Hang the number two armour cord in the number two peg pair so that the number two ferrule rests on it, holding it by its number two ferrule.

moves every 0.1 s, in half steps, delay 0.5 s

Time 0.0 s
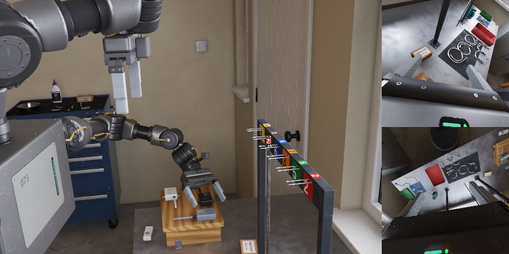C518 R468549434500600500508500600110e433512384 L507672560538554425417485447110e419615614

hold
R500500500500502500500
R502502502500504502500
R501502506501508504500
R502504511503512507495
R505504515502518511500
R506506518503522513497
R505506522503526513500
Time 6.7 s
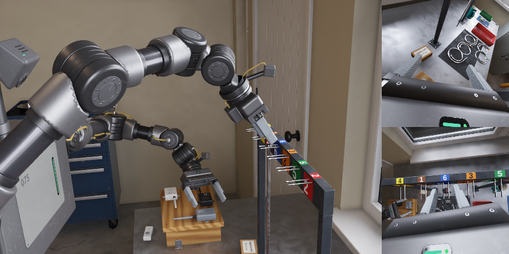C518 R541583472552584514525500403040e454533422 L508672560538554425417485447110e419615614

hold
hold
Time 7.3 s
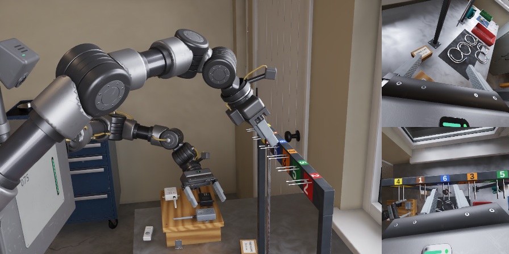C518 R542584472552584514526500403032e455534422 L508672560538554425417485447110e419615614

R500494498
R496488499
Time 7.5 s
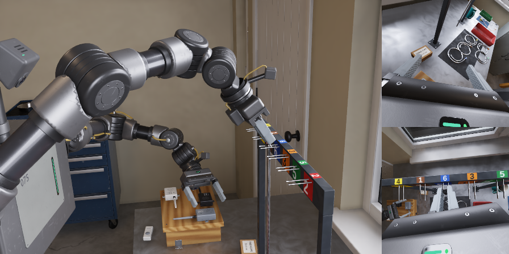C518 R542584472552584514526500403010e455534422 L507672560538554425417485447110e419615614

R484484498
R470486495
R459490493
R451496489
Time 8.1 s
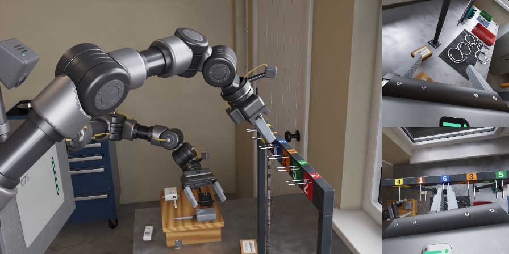C518 R542583472552584514525500403010e455533422 L508672560538554425417485447110e419615614

R487500450
R500500434
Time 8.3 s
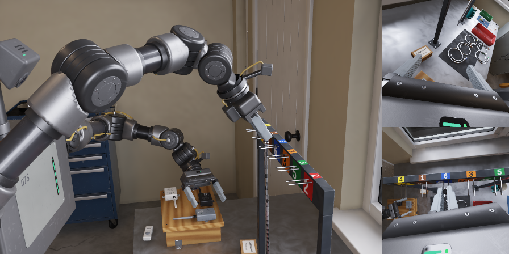C518 R539582472553584514525500403010e453531420 L508672560538554425417485447110e419615614

R507500424
R508500418
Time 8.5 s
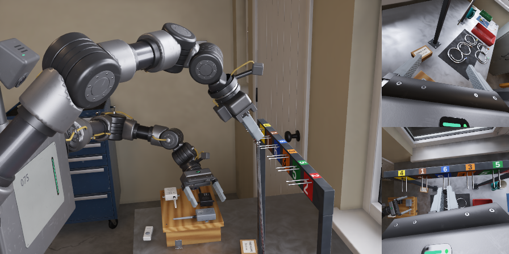C518 R534582471553584514525500403010e452528416 L507672560538554425417485447110e419615614

R508500418
R508500418
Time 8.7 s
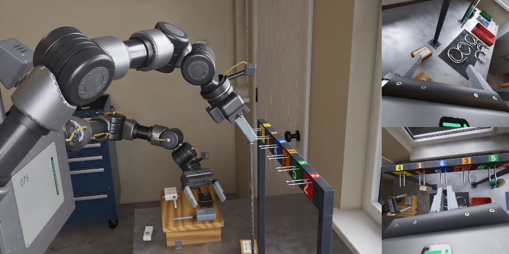C518 R530581468553584514526500403010e451525411 L507672560538554425417485447110e419615614

R508500418
R510498420e486498442
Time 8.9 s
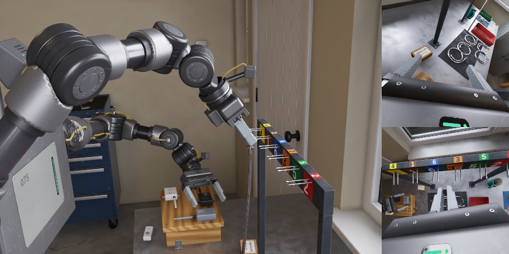C518 R530581461553584514526500403010e451524404 L507672560538554425417485447110e419615614

R511498423
R511498431
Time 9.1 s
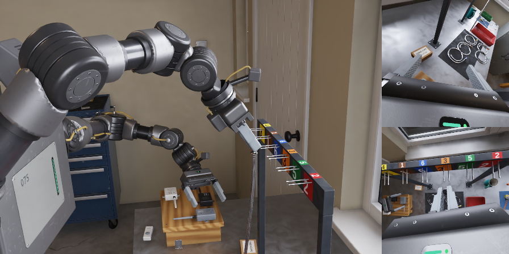C518 R531581452553584514526500403010e451524396 L508672560538554425417485447110e419615614

R512500447
R512500464
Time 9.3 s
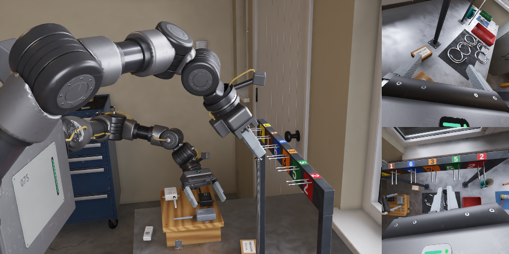C518 R532582443553584514526500403010e450523389 L507672560538554425417485447110e419615614

R508500483 L500500500
R503500497
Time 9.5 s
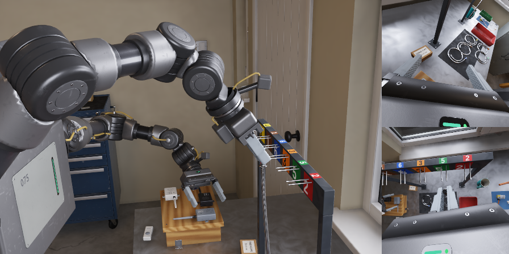C518 R533582435552584514526500403010e449523382 L508672560538554425417485447110e419615614

R500498500
R500498500
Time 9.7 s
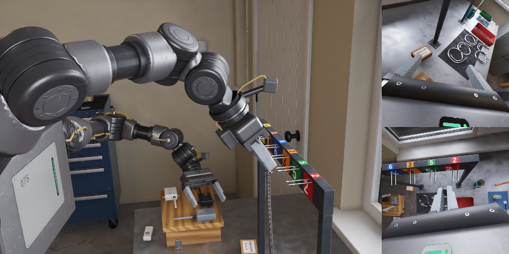C518 R534581427552584514526500403010e448524377 L507672560538554425417485447110e419615614

hold
hold
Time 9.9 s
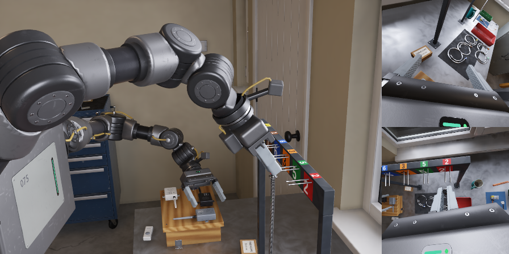C518 R535581423552584514526500403010e448524375 L507672560538554425417485447110e419615614

hold
hold
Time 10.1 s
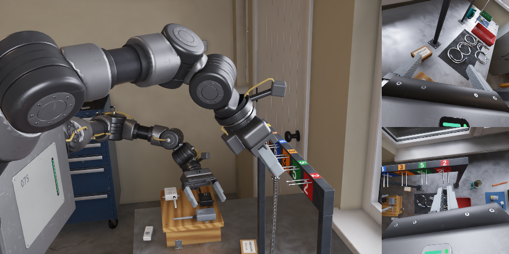C518 R536582422552584514526500403010e448525374 L508672560538554425417485447110e419615614

hold
hold
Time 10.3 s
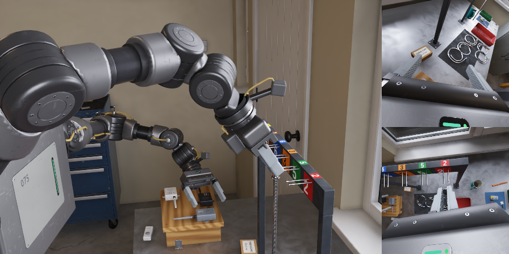C518 R536581422552584514526500403010e448525374 L507672560538554425417485447110e419615614

hold
hold
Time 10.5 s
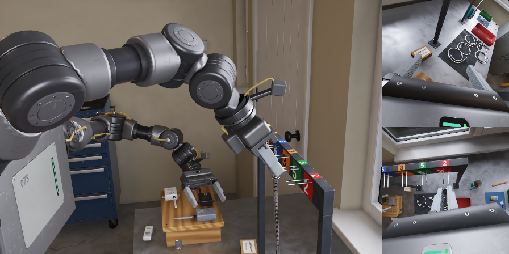C518 R536581422552584514526500403010e448525374 L507672560538554425417485447110e419615614

hold
hold
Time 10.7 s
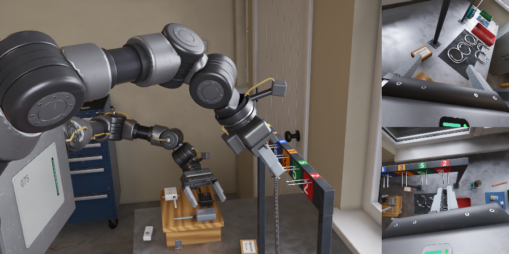C518 R536581422552584514526500403010e448525374 L508672560538554425417485447110e419615614

hold
hold
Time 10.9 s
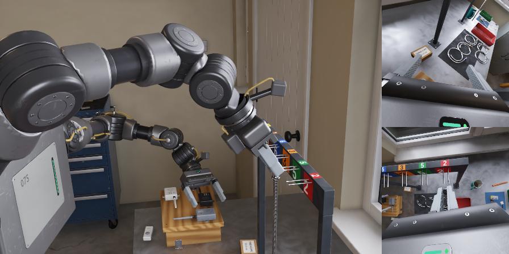C518 R536581422552584514526500403010e448525374 L507672560538554425417485447110e419615614

hold
hold
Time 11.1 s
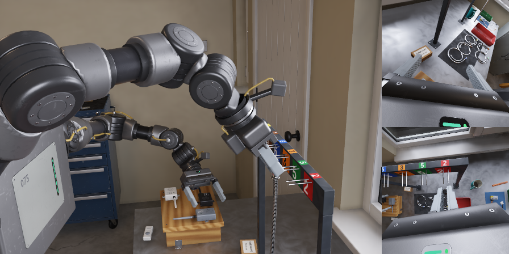C518 R536581422552584514526500403010e448525374 L507672560538554425417485447110e419615614

hold
hold
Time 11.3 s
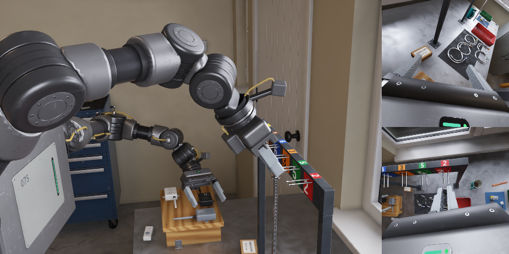C518 R536581422552584514526500403010e448525374 L507672560538554425417485447110e419615614

hold
hold
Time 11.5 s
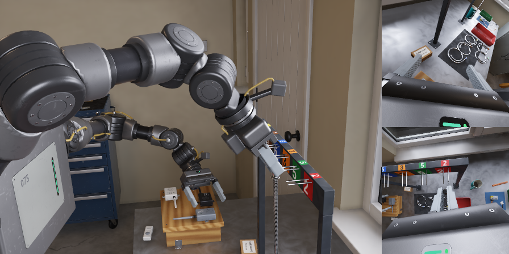C518 R536581422552584514526500403010e448525374 L507672560538554425417485447110e419615614

R504500501
R510500500
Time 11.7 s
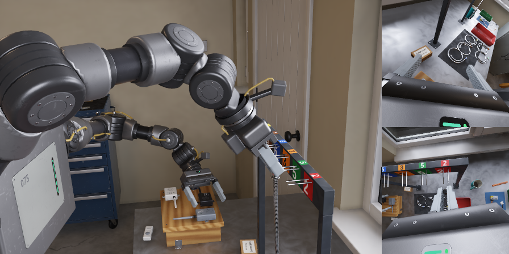C518 R536581422552584514526500403010e448525374 L507672560538554425417485447110e419615614

R518500502
R524498503
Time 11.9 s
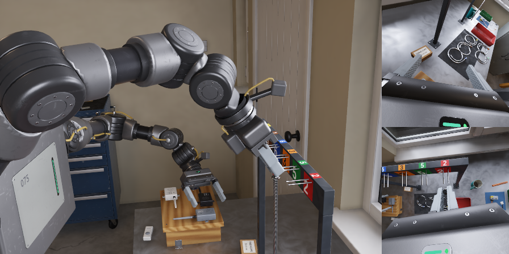C518 R536581422552584514526500403010e448525374 L507672560538554425417485447110e419615614

R528498504
R528500502498500498500
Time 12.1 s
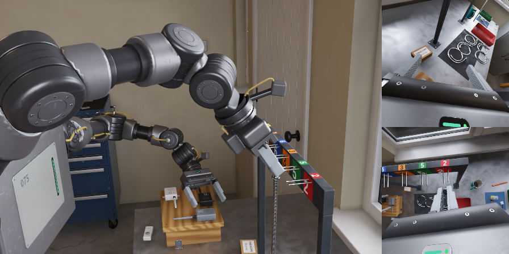C518 R536581422552584514526500403010e448525374 L507672560538554425417485447110e419615614

R528504502
R526504502
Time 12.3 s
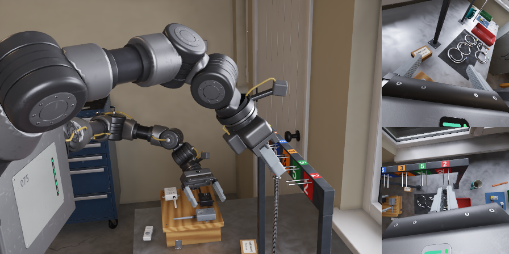C518 R537582422552584514526500403010e449525375 L507672560538554425417485447110e419615614

R520508500
R512512501
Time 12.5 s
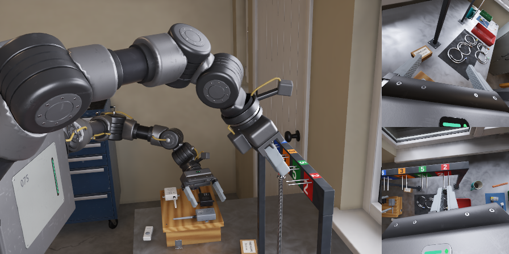C518 R539581423552584514526500403010e450526377 L507672560538554425417485447110e419615614

R506510499
R502504498
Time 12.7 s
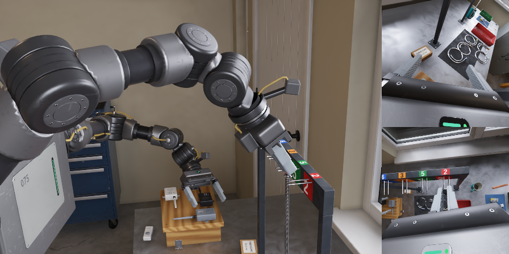C518 R542582423553584514526500403010e452527379 L508672560538554425417485447110e419615614

hold
R498500500
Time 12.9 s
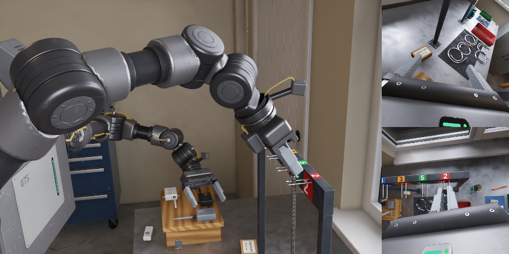C518 R545582423553584514526500403010e454528381 L507672560538554425417485447110e419615614

hold
hold
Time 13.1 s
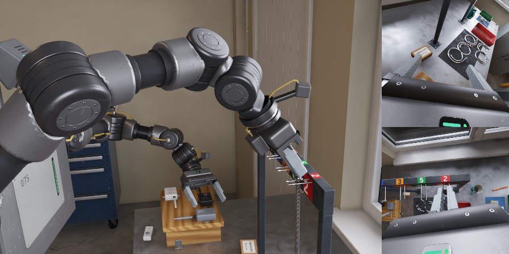C518 R547584424553584514526499403010e455529382 L508672560538554425417485447110e419615614

hold
R500500500502500500530
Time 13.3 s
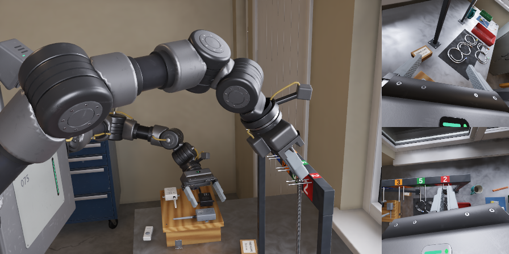C518 R547584423553584514526499403010e455529382 L508672560538554425417485447110e419615614

hold
hold
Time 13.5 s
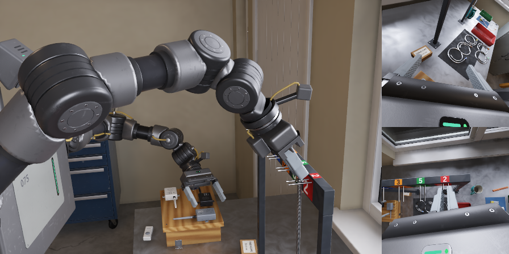C518 R547584423553584514526499403010e455530382 L507672560538554425417485447110e419615614

hold
hold
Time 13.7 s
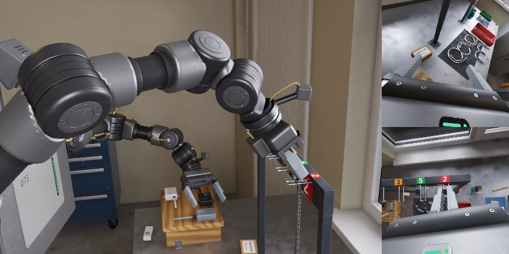C518 R547584423553584514526499403010e455530382 L507672560538554425417485447110e419615614

hold
R496496499
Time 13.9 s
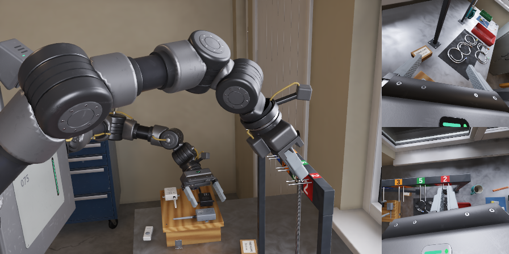C518 R547584424553584514526500403010e455530382 L507672560538554425417485447110e419615614

R491488496
R481474494
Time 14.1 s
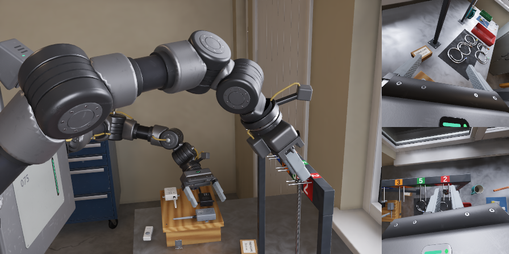C518 R547584423553584514526500403031e455530381 L507672560538554425417485447110e419615614

R467458493
R447448488
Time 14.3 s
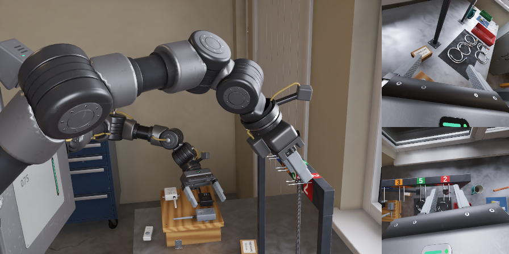C518 R547584424553584514526500403040e455530381 L507672560538554425417485447110e419615614

R429446486
R421454487e442460467
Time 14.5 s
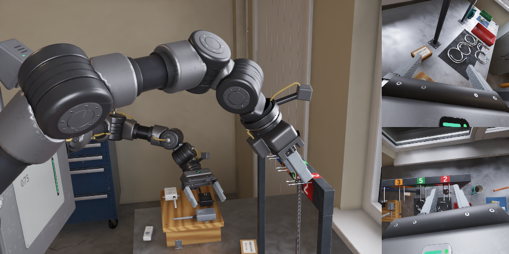C518 R547584424553584514526500403040e455530381 L508672560538554425417485447110e419615614

R423466487e444466467
R437478490
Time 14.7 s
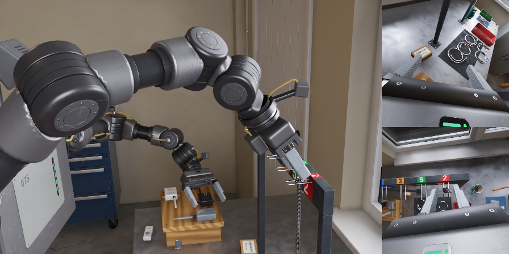C518 R546582423553584514526500403040e454528380 L508672560538554425417485447110e419615614

R459488493
R480494496
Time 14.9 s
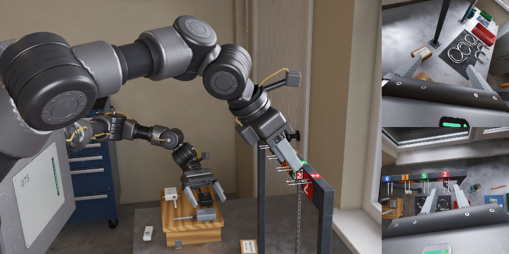C518 R540576422553584514526500403040e449524378 L508672560538554425417485447110e419615614

R494498499
hold
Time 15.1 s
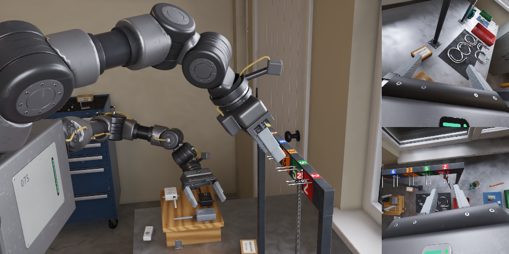C518 R532571421553583514526500403040e443520374 L507672560538554425417485447110e419615614

hold
R498500500
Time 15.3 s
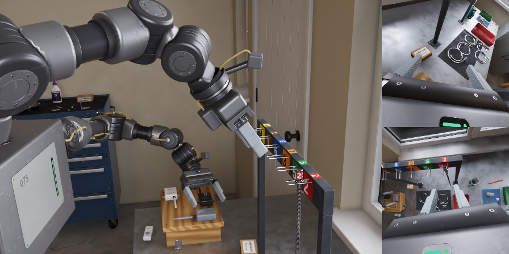C518 R524568420553583514526500403040e438518371 L507672560538554425417485447110e419615614

hold
hold
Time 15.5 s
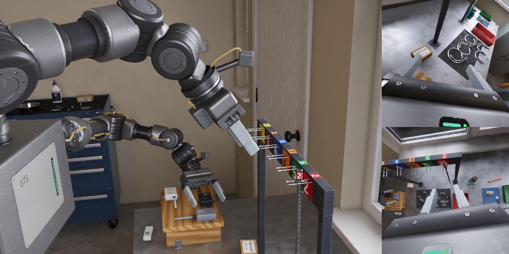C518 R522568419553583514526500403040e436517369 L507672560538554425417485447110e419615614

hold
hold
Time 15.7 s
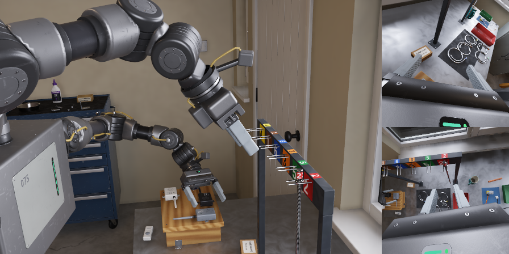C518 R522567419553584514526500403040e436517369 L508672560538554425417485447110e419615614

hold
hold
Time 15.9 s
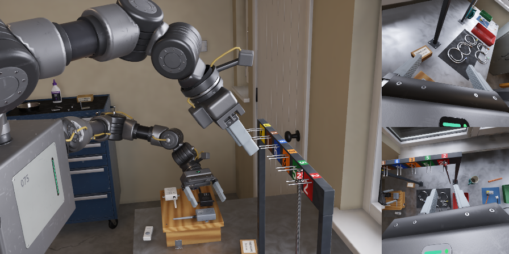C518 R522567419553584514526500403040e436517369 L507672560538554425417485447110e419615614

hold
hold
